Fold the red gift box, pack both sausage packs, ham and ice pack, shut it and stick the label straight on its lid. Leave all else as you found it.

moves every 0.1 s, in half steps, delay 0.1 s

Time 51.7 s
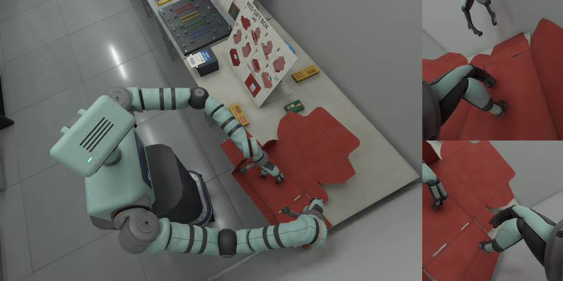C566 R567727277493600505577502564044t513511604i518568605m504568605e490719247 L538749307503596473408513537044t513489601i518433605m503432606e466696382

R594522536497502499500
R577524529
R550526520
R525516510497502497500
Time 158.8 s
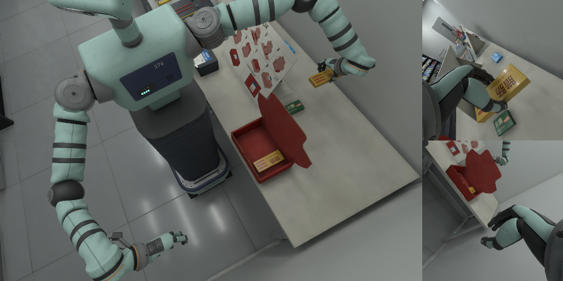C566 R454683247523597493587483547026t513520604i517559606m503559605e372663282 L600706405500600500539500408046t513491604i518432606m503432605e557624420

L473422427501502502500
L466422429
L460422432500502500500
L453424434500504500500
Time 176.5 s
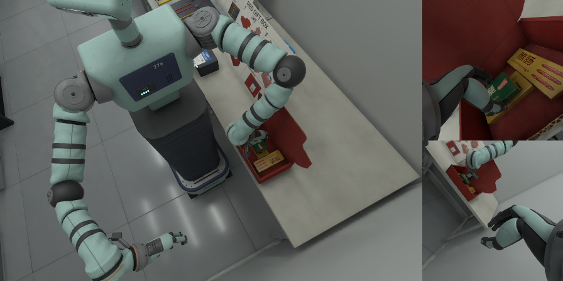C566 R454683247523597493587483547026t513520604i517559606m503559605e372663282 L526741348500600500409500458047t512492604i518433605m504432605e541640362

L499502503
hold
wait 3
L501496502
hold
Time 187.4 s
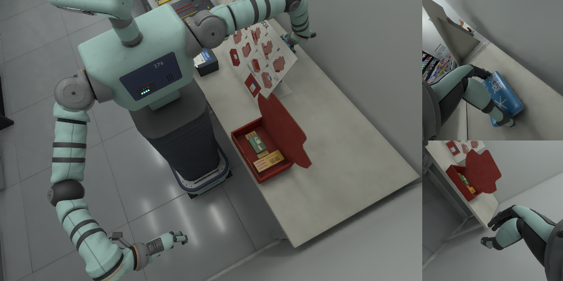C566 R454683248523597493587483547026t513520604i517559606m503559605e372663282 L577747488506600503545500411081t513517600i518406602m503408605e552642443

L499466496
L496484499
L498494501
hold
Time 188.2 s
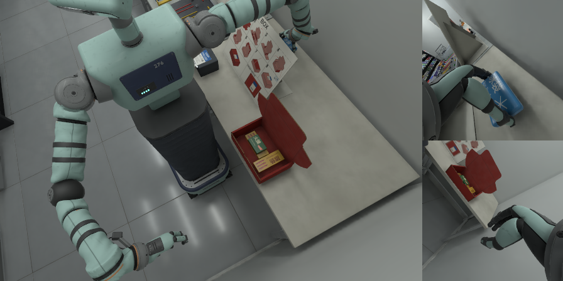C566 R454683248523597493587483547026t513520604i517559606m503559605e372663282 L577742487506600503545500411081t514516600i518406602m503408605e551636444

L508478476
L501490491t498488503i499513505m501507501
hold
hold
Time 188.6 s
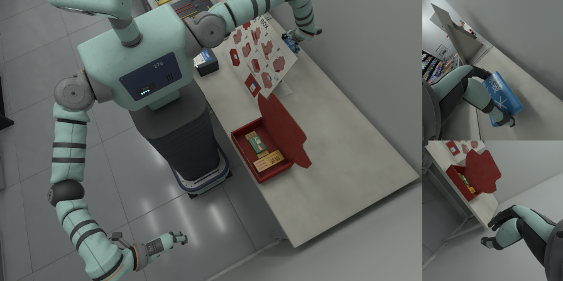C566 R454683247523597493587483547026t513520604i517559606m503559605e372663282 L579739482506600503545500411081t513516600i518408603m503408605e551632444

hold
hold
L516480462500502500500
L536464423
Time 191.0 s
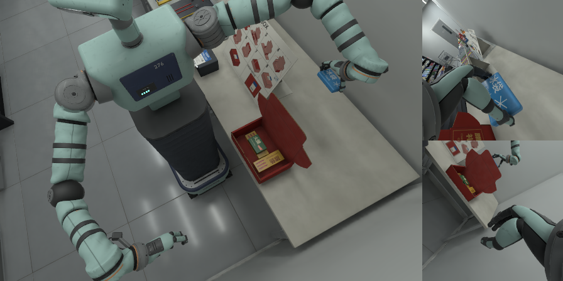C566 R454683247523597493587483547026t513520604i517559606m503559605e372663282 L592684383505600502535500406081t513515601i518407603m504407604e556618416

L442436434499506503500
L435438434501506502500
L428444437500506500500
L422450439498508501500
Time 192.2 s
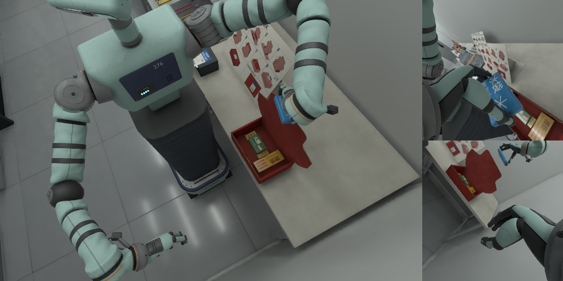C566 R454683247523597493587483547026t513520604i517559606m503559605e372663282 L541663343505600501512501401081t513515601i518407603m503407604e548603391

L424562455498524501500
L434572460498528501500
L450578467498532501500
L465576474498536501500t498489503
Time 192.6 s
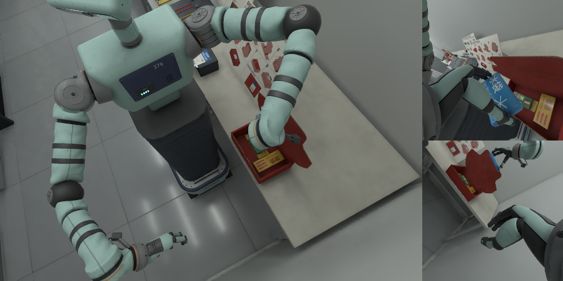C566 R454683247523597493587483547026t513520604i517559606m503559605e372663282 L526677334506600500493500400081t513515601i518407603m503407604e546611376

L482570481498538501500
L495562487498538501500
L505556492498538501500
L511550494500538500500
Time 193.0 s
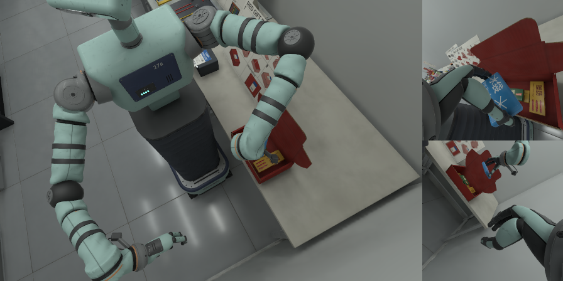C566 R454683247523597493587483547026t513520604i517559606m503559605e372663282 L523694329505600498461500408081t513516601i518407603m503408604e542620366

L516546496499536498500
L521544499497536499500
L523544500498538501500
L524546502500538500500
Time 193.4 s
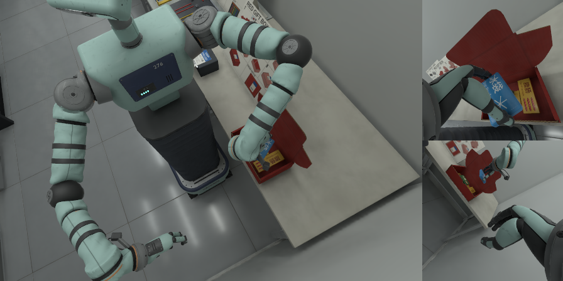C566 R454683247523597493587483547026t513520604i517559606m503559605e372663282 L526704328505600496440500420081t512516601i518407603m503408604e542623364

L525550504499536498500
Re504498499 L527554503497536499500e511532507
L527564505498536501500e512542509
L526576507498534501500
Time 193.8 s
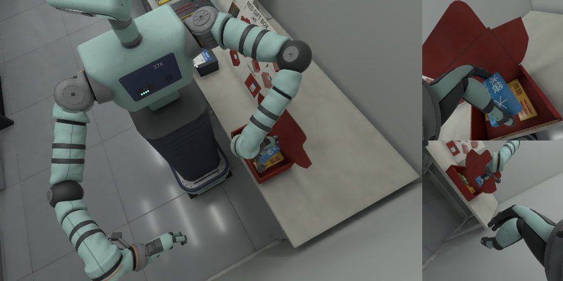C566 R454683247523597493587483547026t513520604i517559606m503559605e372663282 L532716328504600495420500440081t512516601i518407603m503408604e543628365

L520588508500526500500
L514592508499518498500
L507576506497510499500
L501556504
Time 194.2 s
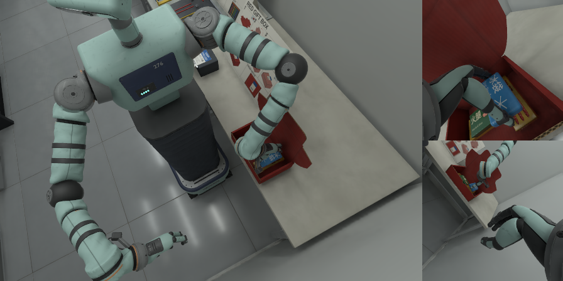C566 R454683247523597493587483547026t513520604i517559606m503559605e371663282 L536737329503600494410500456081t512516601i518407603m503408604e543643365

L499540503
L499526503
L501510502
hold
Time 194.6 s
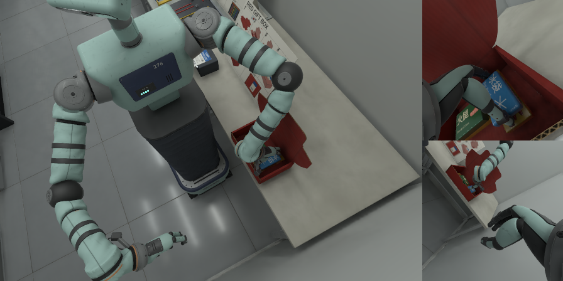C566 R454683247523597493587483547026t513520604i517559606m503559605e371663282 L536744329504600494410501456081t512516601i517406602m503407604e542648364

hold
hold
L501498502500500500500
hold
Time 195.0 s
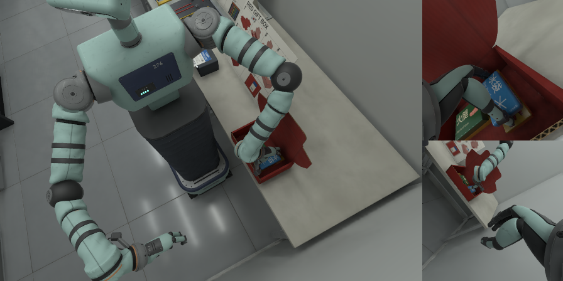C566 R454683247523597493587483547026t513520604i517559606m503559605e372663282 L536744329504600494410501456081t512516601i517406602m503408604e542648364

hold
L501498502
L501498502500500500500
hold
hold
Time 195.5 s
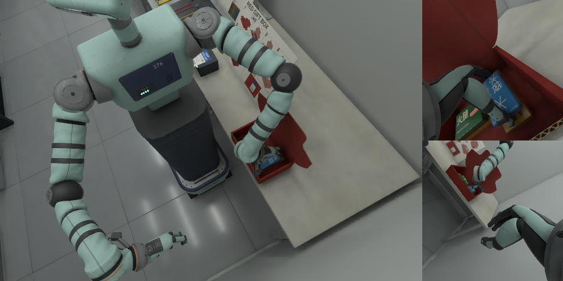C566 R454683247523597493587483547026t513520604i517559606m503559605e372663282 L536744329505600494410502456081t512516601i517407602m503408604e542648363

hold
Rt500497500i500503500m500503500 Lt500491503i500507503m500507502
Rt500491500i500509500m500509500 Lt500498501i500502501m500502501
Rt500486500i500514500m500514500 Lt500501500i500500499m500499500
Rt500486500i500514499m500513500 Lt500501499i500499499m500499499
Lt500501499i500498498m500498498
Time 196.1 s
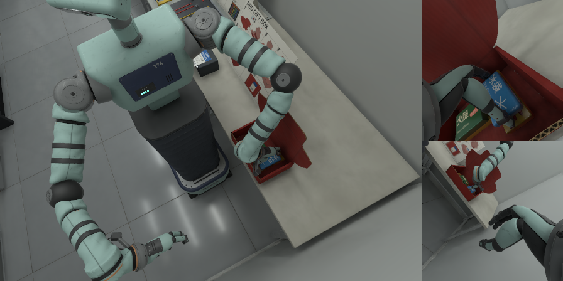C566 R454683247523597493587483547042t513512604i517567606m503567605e372663282 L536743329505600494410502456081t513518600i517406602m503407604e542648363

Ri500504500 Lt499501499i500496498m500497498
Lt501504497i500494495m500495496
Lt500503498i501494495m500496497
L499496503t500500499i501497497
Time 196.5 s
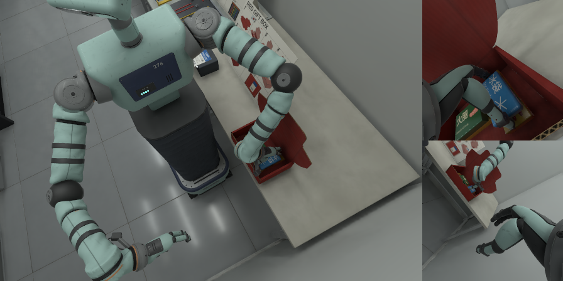C566 R454683247523597493587483547060t513503604i517576605m503575605e372663282 L536744329505600494410502456081t512520599i517403601m503404602e542648363

Lt500498501i501500500
Li500501501
hold
hold
L501494502499500503500i500501500
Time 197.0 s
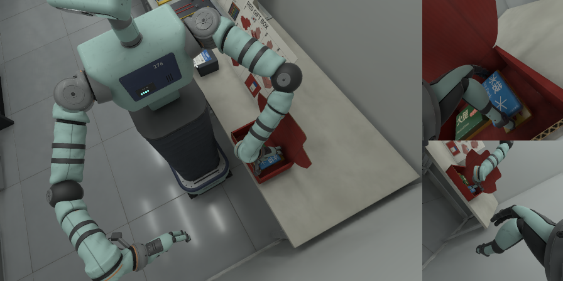C566 R454683247523597493587483547060t513503604i517576606m503575605e371663282 L536744329505600494410502456081t513520598i518401599m503401600e542648363

R497492503 L501488502
R487478498496494499500 L499476503501500502500
R479464495494490500500 L499460503501500502500
R474458493494490500500 L494436502503502501500
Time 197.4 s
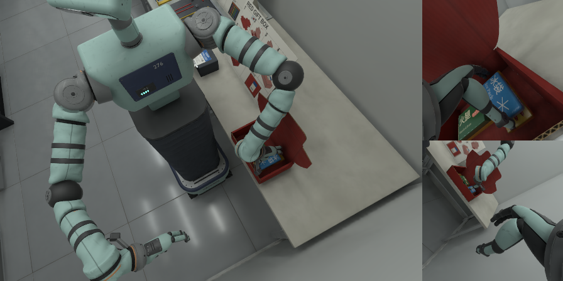C566 R453681247524597492586483549060t513503604i517576606m503575605e371662282 L536741329503600494410500456081t513519599i518402599m503401600e543646364

R472456493492490501500 L487414500503504503500
R470456494492488501500 L478402497505508502500
R472456493492488501500 L467398497505510502500
R472456493492490501500 L458398496505514502500
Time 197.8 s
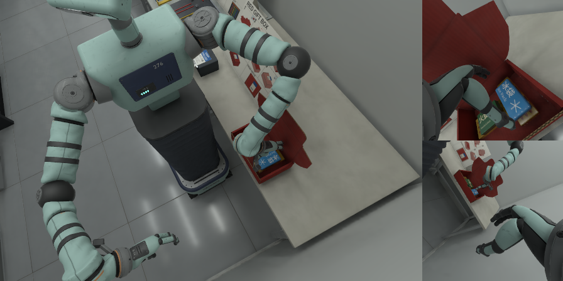C566 R447672245524596489581486556060t513503604i517576606m503575605e369656281 L534724328502600496409500459081t513519599i518402599m503401600e544632365

R472458493494490500500 L451400494505520502500
R472458493494488500500 L445404495504522501500
R472456493492488501500 L440408494504524501500
R472456493492490501500 L436412494503526501500e473444495
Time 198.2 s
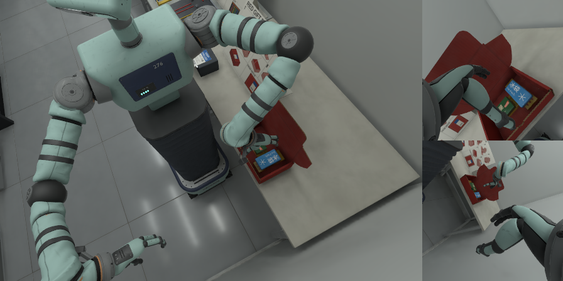C566 R441663243525596486576490564060t513503604i517576606m503575605e367650280 L523703327500600498404500472081t513519599i518402599m503401600e541616365

R475462494494492500500 L438422495502524499500e472452493
R487476498496494499500 L463454499502514499500
hold
hold
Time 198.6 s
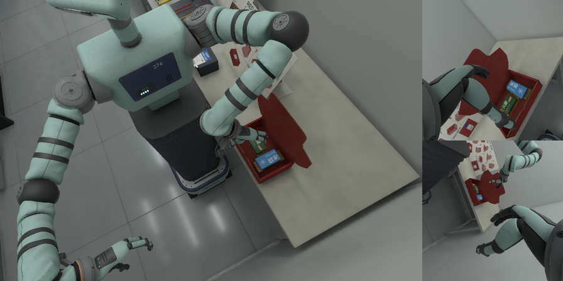C566 R436656241527595482572493569060t513503604i517576606m503575605e366645279 L511687326501600500401501488081t513519599i518402599m503401600e535605364

hold
hold
hold
R498496507
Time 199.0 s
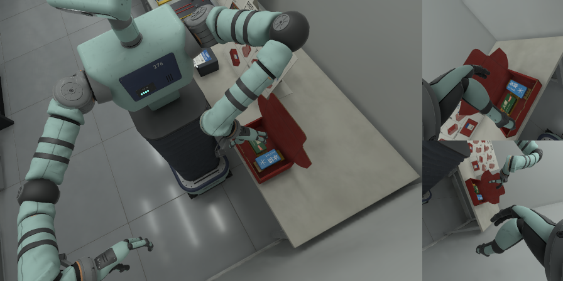C566 R436656241526595482572493569060t513503604i517576606m503575605e366645279 L512688326500600500401500488081t513519599i518402599m503401600e535605364

hold
hold
L501498504
hold
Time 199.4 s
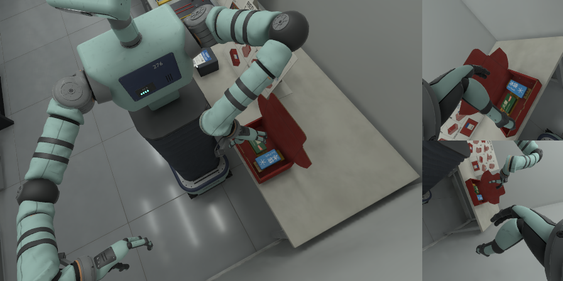C566 R436656241526595482572493569060t513503604i517576606m503575605e366645279 L512688326500600500401500488081t513519599i518402599m503401600e535605364

hold
Li500500501
Lt500498501i500503502m500502501
Lt500495503i500506504m500505503
Lt501492504i500508504m500508504
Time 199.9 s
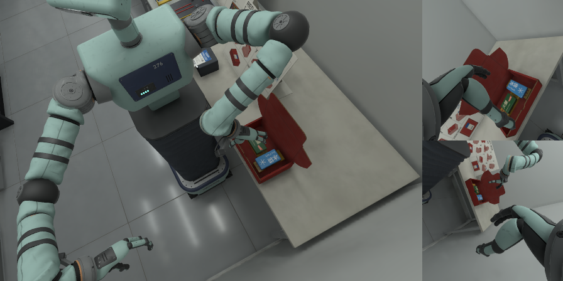C566 R436656241526595482572493569060t513503604i517576606m503575605e366645279 L512688326500600500401500488081t513518600i518405601m503403601e535605365

Lt500493503i500506503m500507504
Lt500495502i500504502
hold
hold
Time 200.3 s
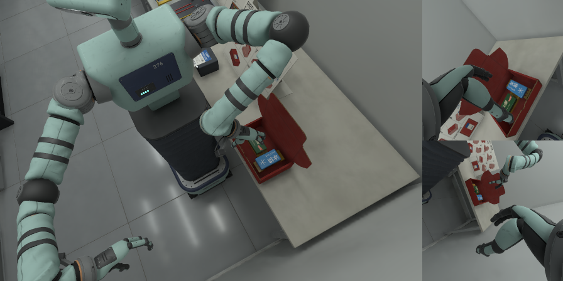C566 R436656241526595482572493569060t513503604i517576606m503575605e366645279 L512688326500600500401500488081t513511603i518410604m503410605e535605365

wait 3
B500500501
B500498505
B499496511
B499493518
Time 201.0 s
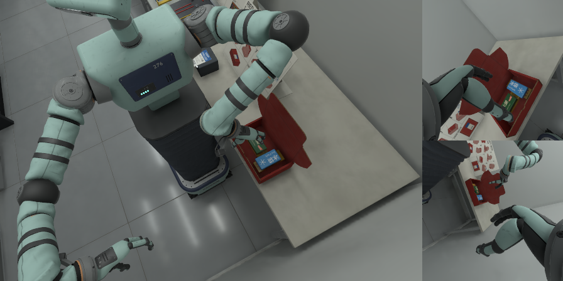C566 R437656241526595483572493570060t513503604i517576606m503575605e366645279 L512688326500600500401500487081t513510603i518411604m503410605e535605365

B498490525
B498487532
B498485538
B498483544
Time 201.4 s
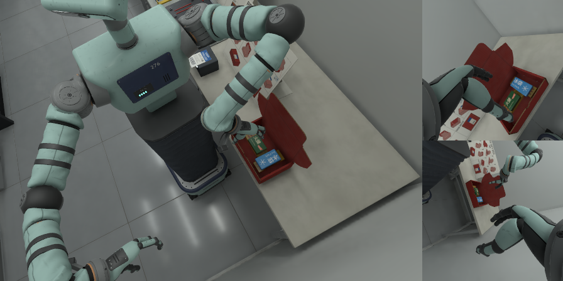C566 R444656241527595485566493575060t513503604i517576606m503575605e371645273 L513688331500600500402500480081t513510603i518411604m503410605e533605372

B497481550
B497478556
B497476561
B497474566
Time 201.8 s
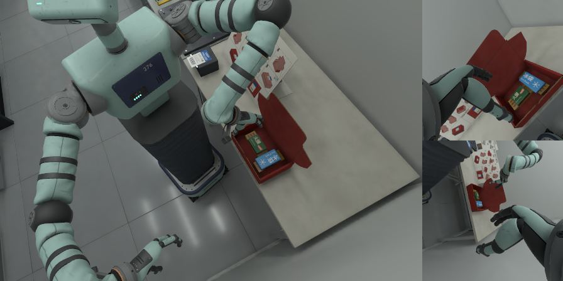C566 R460656242530595490552493585060t513503604i517576606m503575605e385645260 L512688343500600500407500463081t513510603i518411604m503410605e524605388

L498496501500502500500 B497473570
B497472573
B496470576
B496469579
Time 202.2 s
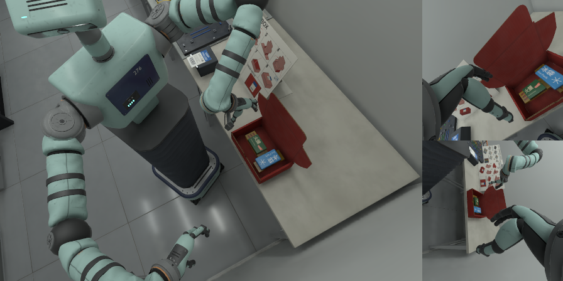C566 R478656246531595495535493593060t513503604i517576606m503575605e398645251 L510687356500600500415500447081t513510603i518411604m503410605e515605401

B497468581
B497468582
B497468583
B497467584
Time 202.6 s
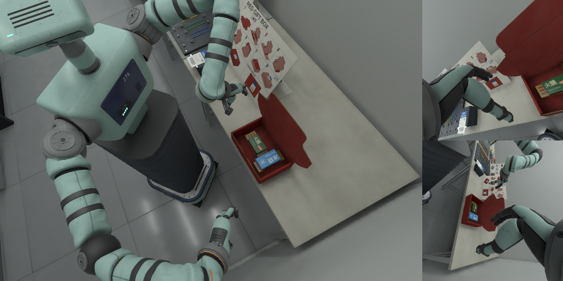C566 R498656257531595503511493599060t513503604i517576606m503575605e420645242 L503687371500600500430500428081t513510603i518411604m503410605e496605416

B496468583
B496469581
B497469579
B497469578
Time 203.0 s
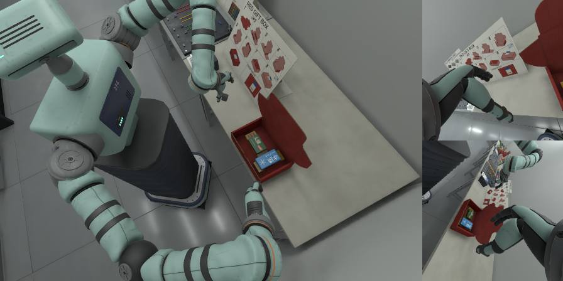C566 R517656273530595511486493599060t513503604i517576606m503575605e445645239 L492688384500600500451500413081t513510603i518411604m503410605e475605427

B497471575
B497472572
B497473568
B497475563
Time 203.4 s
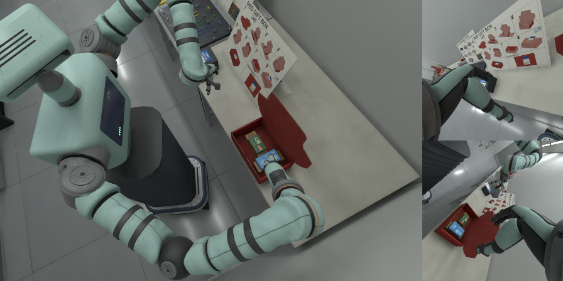C566 R529656291526595518464493593060t513503604i517576606m503575605e467645242 L480687394500600500472500404081t513510603i518411604m503410605e453605431

B497477559
B497479554
B497482548
B498484542
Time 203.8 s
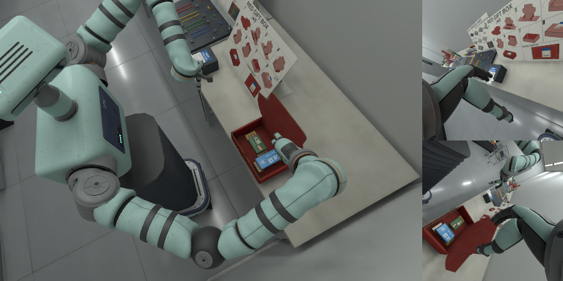C566 R537656309522595523446493584060t513503604i517576606m503575605e487645249 L467687400500600500492500400081t513510603i518411604m503410605e432605430

B498486535
B498489529
B498492522
B499494516
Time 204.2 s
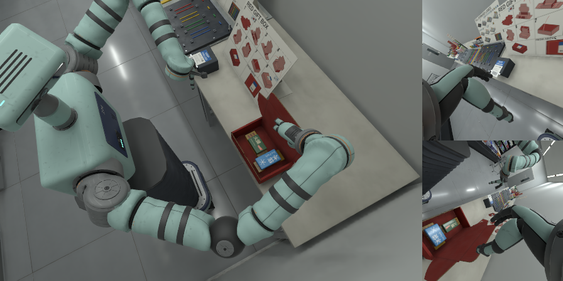C566 R539656318520595525438493578060t513503604i517576606m503575605e494645252 L461688402500600500502500400081t513510603i518411604m503410605e425605429

B500496509
hold
hold
hold
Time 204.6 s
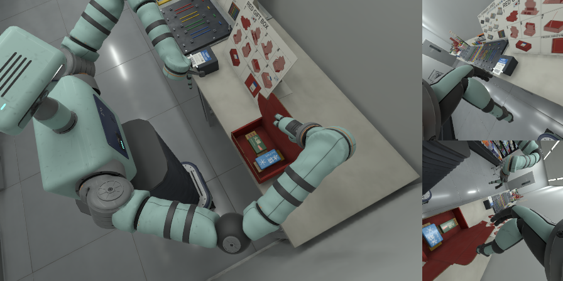C566 R539656321519595525436493576060t513503604i517576606m503575605e496645254 L459687402500600500505500400081t513510603i518411604m503410605e422605429

hold
hold
hold
hold
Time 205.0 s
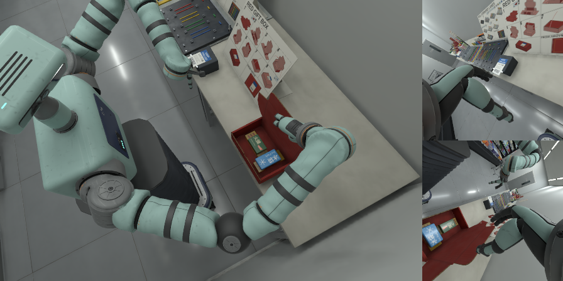C566 R539656321519595525436493576060t513503604i517576606m503575605e496645254 L459688402500600500505500400081t513510603i518411604m503410605e422605428

hold
hold
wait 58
L497500497498500501500
L496502489492500501500
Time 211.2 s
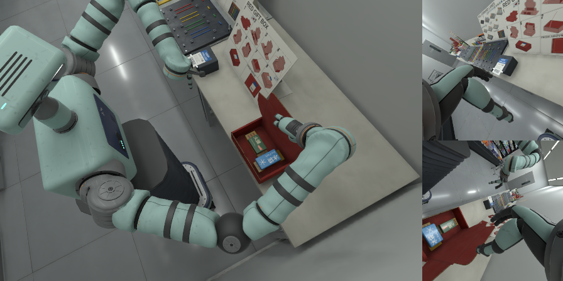C566 R539656321519595525436493576060t513503604i517576606m503575605e496645254 L459688402500600500505500400081t513510603i518411604m503410605e422606428

L495508474486500503500e504506501
L492512460479500506500e506504498
L492514443470498507500e508512499
L491514429460496508500e507516502
